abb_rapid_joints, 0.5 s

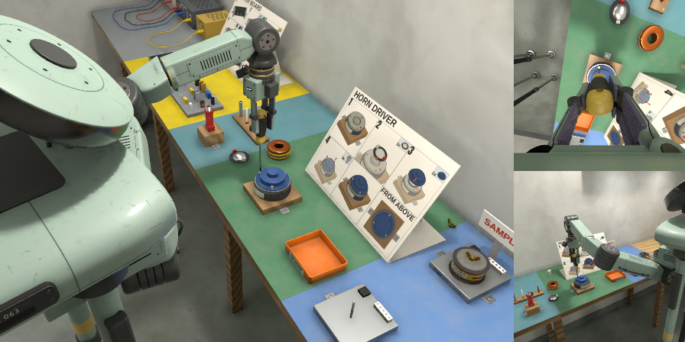R joints -71 114 78 84 67 103 -112, 705 218 237, 0 0 -100, 100 7 0, 31. Torso joints 618. Base. Camera -5 -594 924, 51 60 -62, 76 -65 0
MoveAbsJ [-71.1,113.9,78.5,84.5,66.6,102.7,-112.3], vmax, fine, tool0;
g_MoveTo 30.5;
Set_torso [618.4];
Set_base [0.0,0.0,0.0];

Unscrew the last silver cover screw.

MoveAbsJ [-69.9,108.9,72.9,84.9,71.7,107.7,-46.0], vmax, fine, tool0;
g_MoveTo 0.0;
